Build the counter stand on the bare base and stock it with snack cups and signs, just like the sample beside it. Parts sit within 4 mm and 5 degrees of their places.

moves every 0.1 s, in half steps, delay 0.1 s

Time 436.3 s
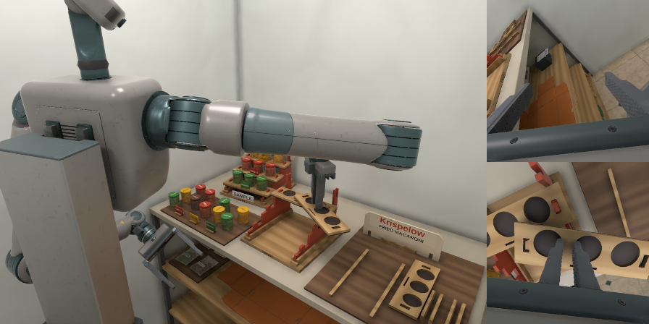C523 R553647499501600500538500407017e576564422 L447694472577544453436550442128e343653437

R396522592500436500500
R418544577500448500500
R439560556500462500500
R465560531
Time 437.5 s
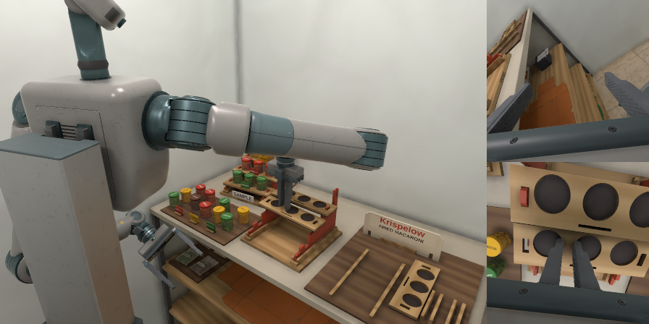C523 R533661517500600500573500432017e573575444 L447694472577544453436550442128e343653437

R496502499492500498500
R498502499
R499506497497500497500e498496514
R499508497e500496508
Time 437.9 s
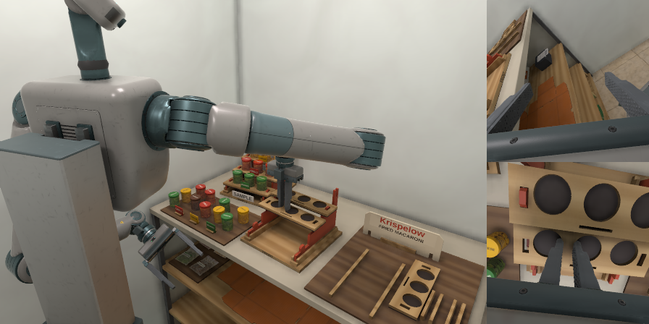C523 R533661517501600497573497432017e572576447 L447694472577544453436550442128e343653437

R497510497e498502508
R496510499
R496510499
R498510499
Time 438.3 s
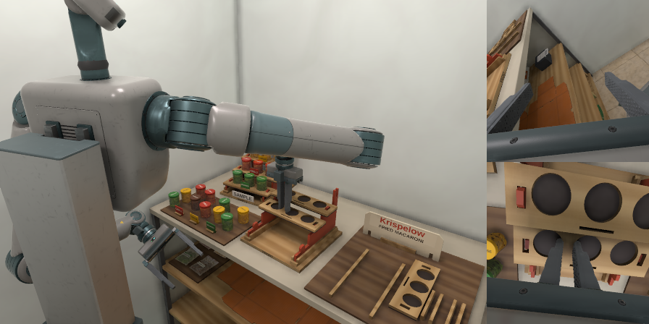C523 R533664517502600496573496432017e572576447 L447694472577544453436550442128e343653437

R498510499
R498512499
R498512499
R498510499
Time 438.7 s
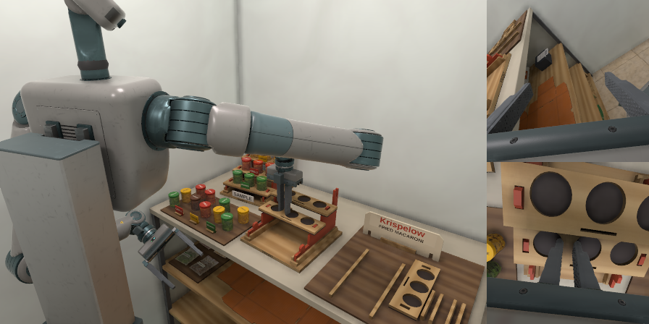C523 R533666517502600496573496432017e572577448 L447694472577544453436550442128e343653437

hold
R499502497
hold
hold
R498500499500500500516
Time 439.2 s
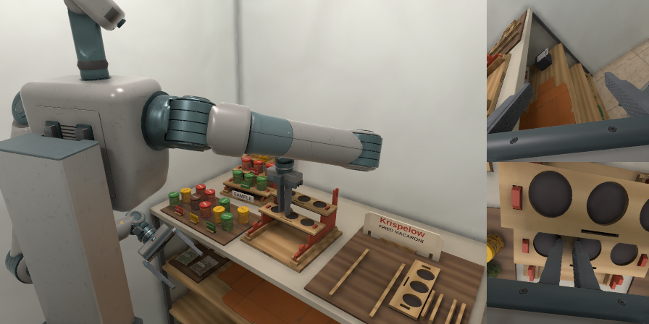C523 R533667517501600496573496432017e571578448 L447694472577544453436550442128e344653437

R498498499
R498494499
R497488497
R497474497
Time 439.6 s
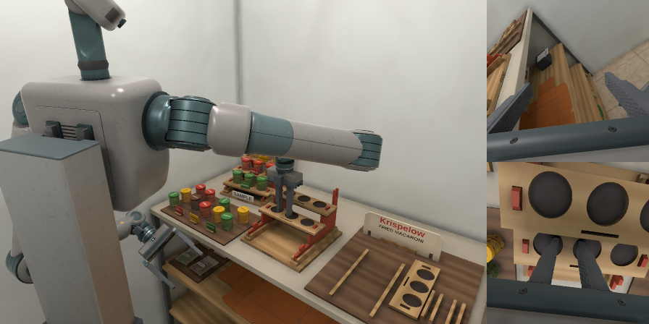C523 R533666517501600496573496432033e571578448 L447694472577544453436550442128e344653437

R499462496
R508454488500506500500
R520456470500514500500
R542466446501526498500
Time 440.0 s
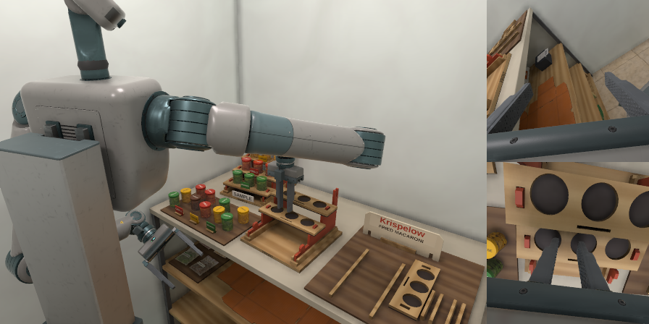C523 R535660515501600496571496430033e573574444 L447694472577544453436550442128e343653437

R561478425501534498500
R576492410501542498500
R583500406503544499500
R585506407503546499500
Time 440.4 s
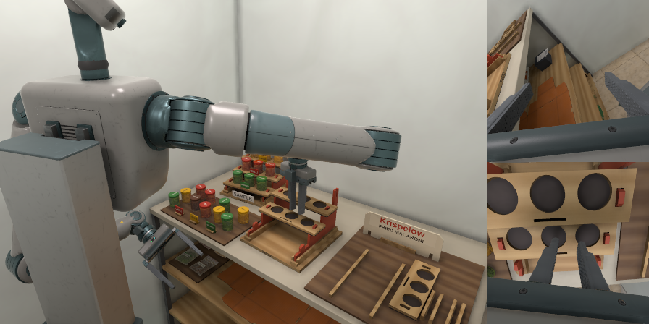C523 R547658501501600497553497416033e575569427 L447694472577544453436550442128e343653437

R588508412503546499500
R589510415500546500500
R592510418500546500500
R594508418501546498500
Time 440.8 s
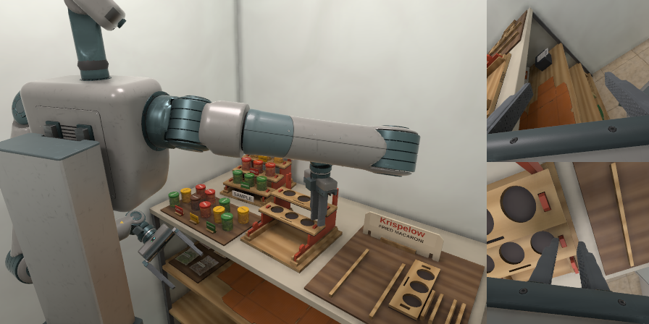C523 R563660486501600497528497404033e575564409 L447694472577544453436550442128e343653437

R596508421501546498500
R599508424501546498500
R600510426503546499500
R603510429503546499500
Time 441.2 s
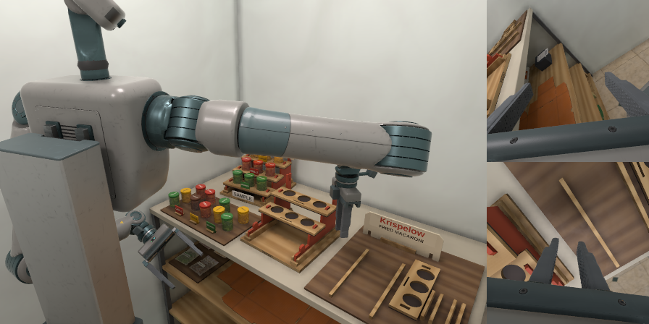C523 R580662473500600498501498400033e573558398 L447694472577544453436550442128e343653437

R603510431503546499500
R606508434501546498500
R607508437501546498500
R608508441501546498500
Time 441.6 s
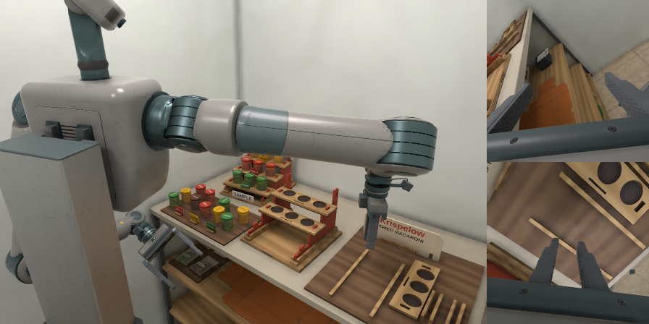C523 R599664461500600499473499404033e571555393 L447694472577544453436550442128e343653437

R611510444501546498500
R613514445501546498500
R610518448501544498500
R600524455501540498500
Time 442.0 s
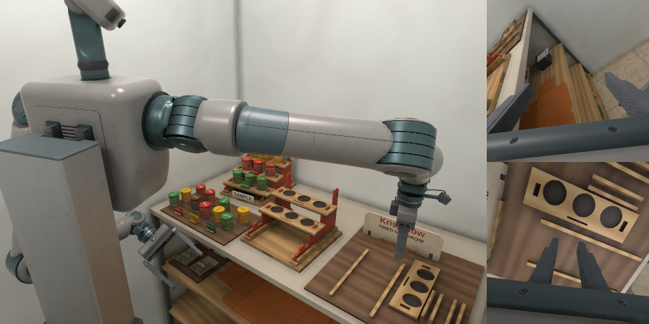C523 R619667452499600499448499415033e572557395 L447694472577544453436550442128e343653437

R584530465501532498500
R557534478501522498500e508526540
R533530487501514498500
R514518496
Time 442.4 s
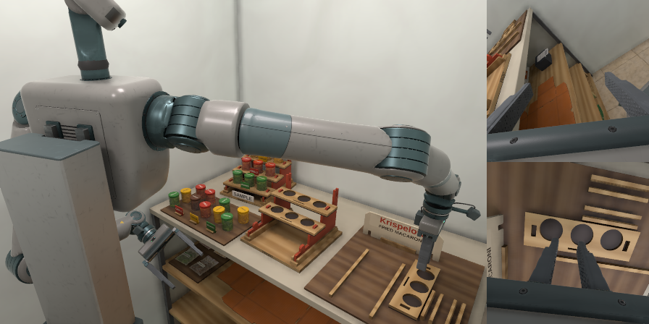C523 R631673447499600500435500424033e573562402 L447694472577544453436550442128e343653437

hold
hold
hold
R497512497
R497528497
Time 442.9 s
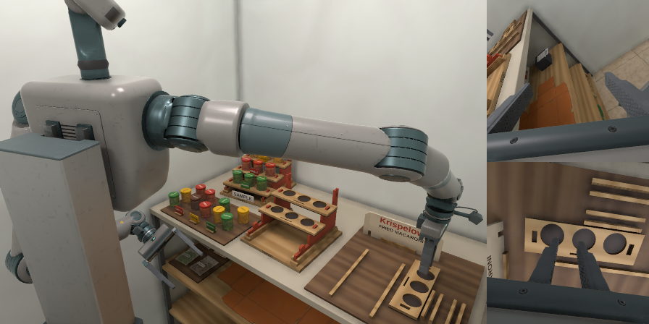C523 R632674447500600500434500425033e573563403 L447694472577544453436550442128e343653437

R496548499
R498556499
R498552499
R499538497
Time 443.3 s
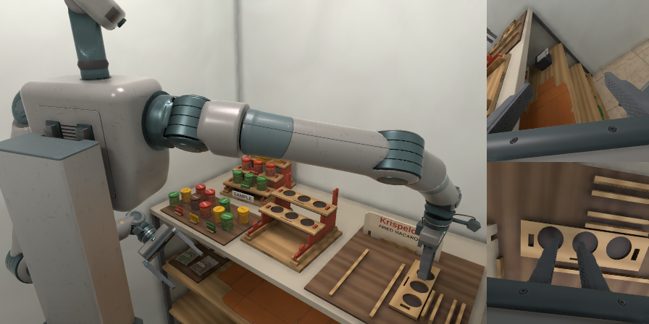C523 R632682447500600500434500425033e574568407 L447694472577544453436550442128e343653437

R496520499
hold
hold
hold
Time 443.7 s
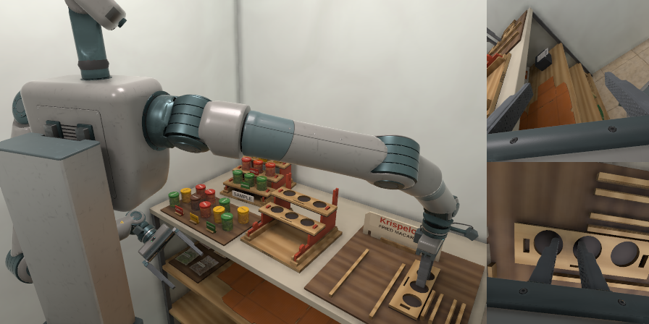C523 R632687447500600500434500425033e574569408 L447694472577544453436550442128e343653437

R498498499500500500475
hold
hold
hold
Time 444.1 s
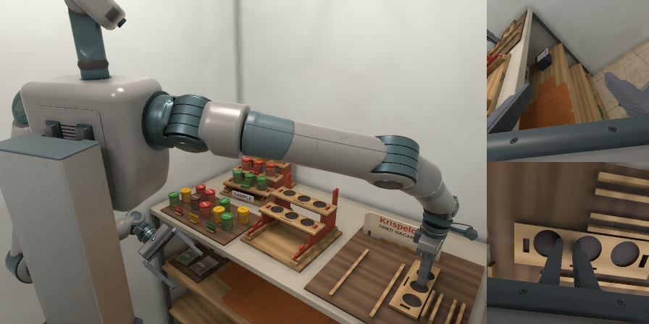C523 R632687447500600500434500425017e574570408 L447694472577544453436550442128e343653437

R496490499
R496476499
R487460496500498500500
R466450489500492500500
R437448481500484500500
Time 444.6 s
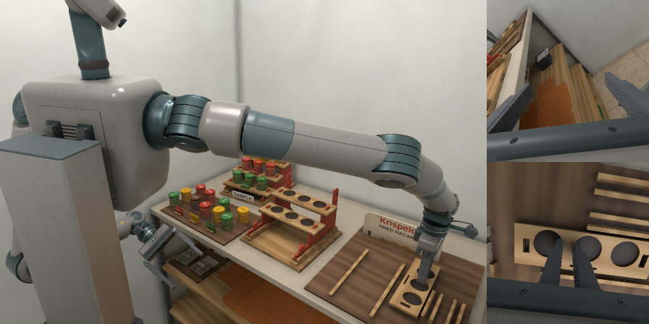C523 R631683447500600500434500425017e574566404 L447694472577544453436550442128e343653437

R404454472500474500500
R382462470502468501500
R367470471501464503500
R363476476499462502500
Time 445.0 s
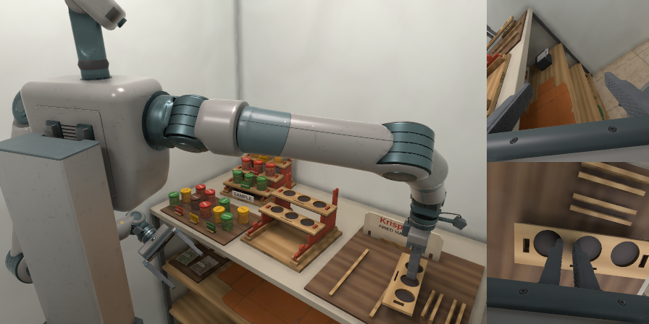C523 R615676442501600500447501415017e570554390 L447694472577544453436550442128e343653437

R360482484499458502500
R359484494499456502500e482470457
R360484501499456502500
R360482513499456502500
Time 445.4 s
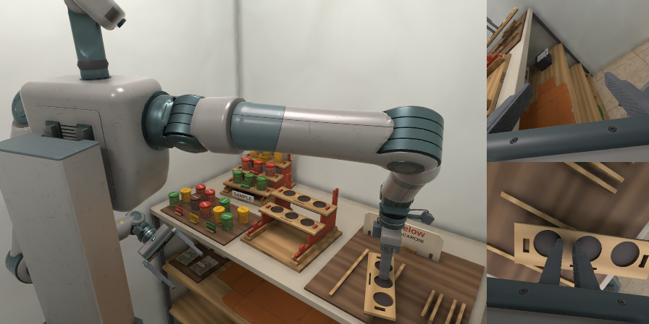C523 R592673440501600500469500405017e567548381 L447694472577544453436550442128e343653437

R362482520499454502500
R366484534499454502500
R371484544499452502500
R376482556499454502500
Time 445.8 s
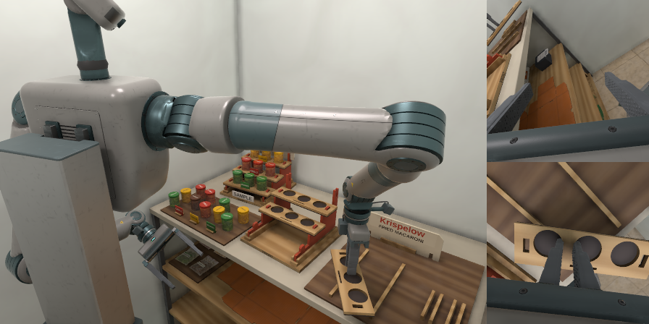C523 R568670444501600500496500400017e567547381 L447694472577544453436550442128e343653437

R383482566499452502500
R388482576499454502500
R396482587500454500500
R402482595502454501500
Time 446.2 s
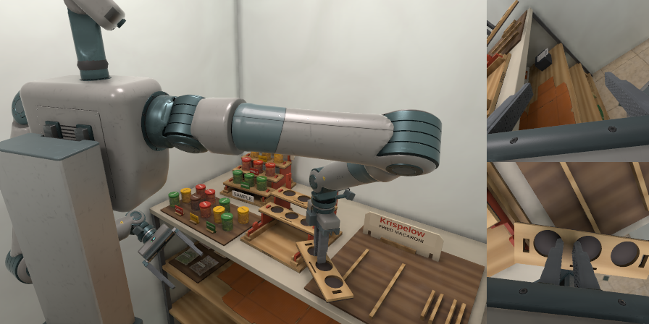C523 R549668456500600500525500403017e571555391 L447694472577544453436550442128e343653437

R409482604502456501500
R416484608500458500500e520570617
R423486614500458500500e514568632
R430490617500460500500e508558638
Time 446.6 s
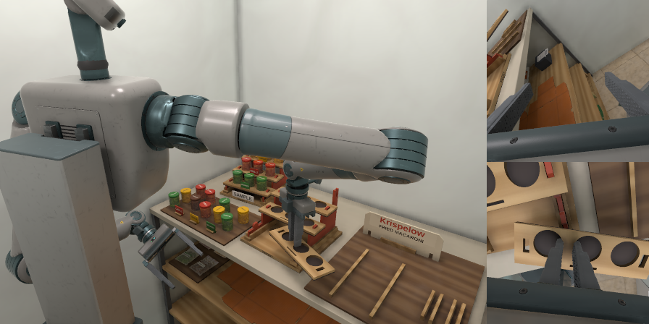C523 R533665474500600500549500413017e574568410 L447694472577544453436550442128e344653437

R436494620500462500500
R446502613500466500500
R454512601502470501500
R467524573502478501500
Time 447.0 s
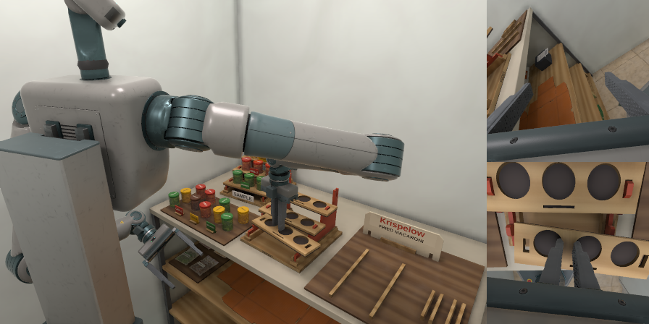C523 R523665495500600500568500426017e574577433 L447694472577544453436550442128e343653437

R480530544
R490526518
R496516505501498498500
hold
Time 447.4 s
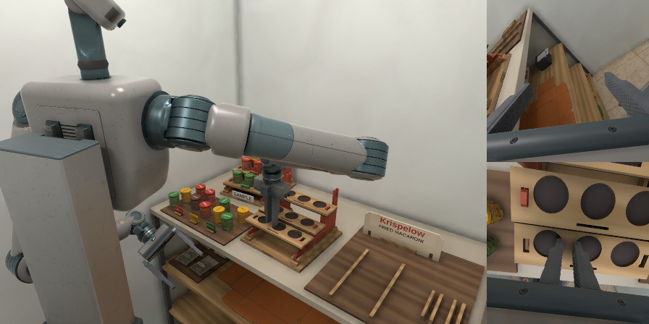C523 R520670503500600500573500432017e572581439 L447694472577544453436550442128e344653437

hold
hold
hold
R497502497
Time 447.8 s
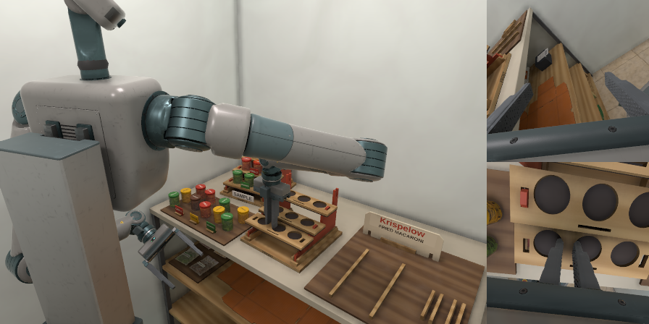C523 R520670503501600500573500432017e572581440 L447694472577544453436550442128e343653437

R497506497497500501500
R497510497
R498510499
R498510499
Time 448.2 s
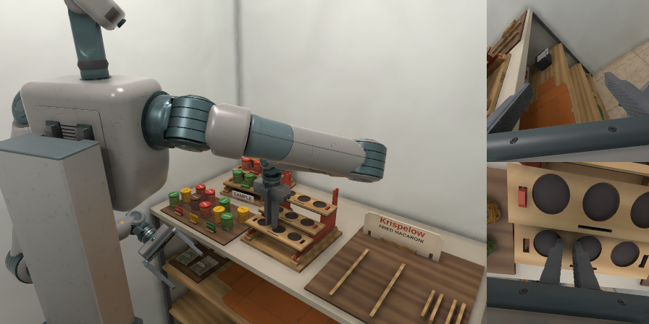C523 R520672503500600499573500432017e572582440 L447694472577544453436550442128e344653437

R498510499
R497510497
R497510497
R498510499
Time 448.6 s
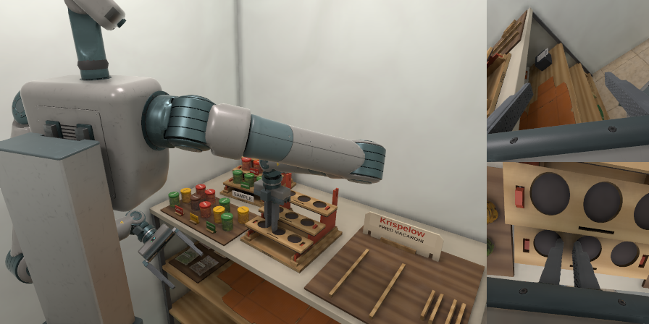C523 R520674503500600499573500432017e571583440 L447694472577544453436550442128e343653437

R498510499
R498510499
R496510499
R496506499
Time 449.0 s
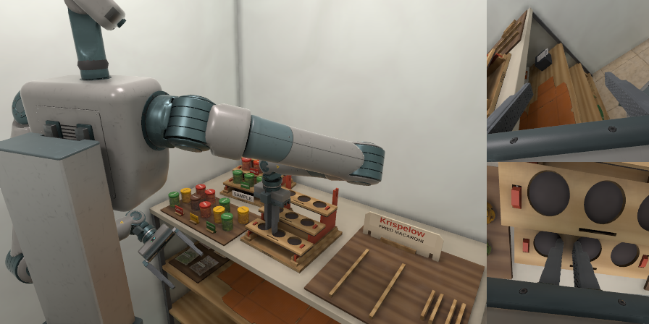C523 R520677503500600499573500432017e571584440 L447694472577544453436550442128e343653437

hold
hold
R498500499500500500516
R498498499
R498494499
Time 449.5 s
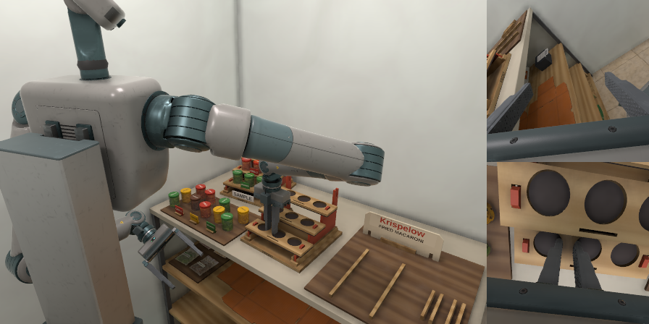C523 R520677503500600499573500432033e571584440 L447694472577544453436550442128e344653437

R496486499
R497472497
R499456496500498500500
R514440488500494500500
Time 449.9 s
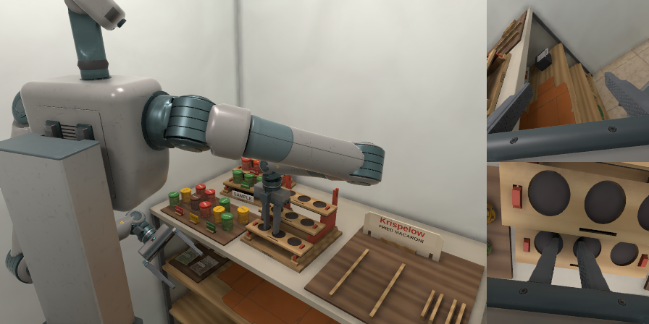C523 R520674503500600499573500432033e571583440 L447694472577544453436550442128e344653437

R530434476500486500500
R559436459500474500500
R580448445500462500500e520432410
R595462442500456500500
